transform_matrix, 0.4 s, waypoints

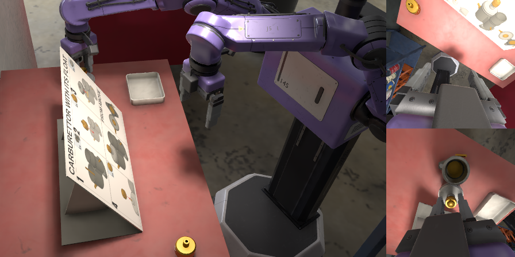R 593 -458 94, 0 0 -100, -98 -21 0, 36. L 490 -25 247, 0 0 -100, 0 -100 0, 94. Base. Camera 984 522 947, -46 -52 -72, -81 58 10
right matrix: 0.214 -0.977 0.002 0.593 -0.977 -0.214 0.002 -0.458 -0.001 -0.003 -1.000 0.094; gripper: 0.036
left matrix: 1.000 0.000 0.000 0.490 0.000 -1.000 0.000 -0.025 0.000 0.000 -1.000 0.247; gripper: 0.094
base: 0.000 0.000 0.000

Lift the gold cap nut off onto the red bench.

right matrix: 0.275 -0.961 0.002 0.593 -0.961 -0.275 0.002 -0.458 -0.002 -0.003 -1.000 0.094; gripper: 0.016
